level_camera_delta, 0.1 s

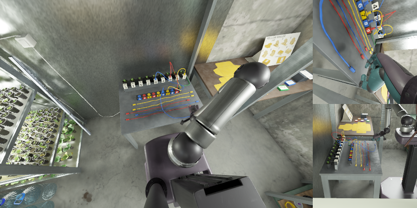R 318 796 405, 53 84 12, -23 0 97, 11, tips 17 28 106, 18 66 108, 6 43 74, -10 40 66, -21 39 60. Base. Head -12 58. Camera 855, 0 85 53, 100 0 0

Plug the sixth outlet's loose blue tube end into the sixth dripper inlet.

R498538504501497500501t500500500i500500500m500500500r500500499l501500500 B500500500
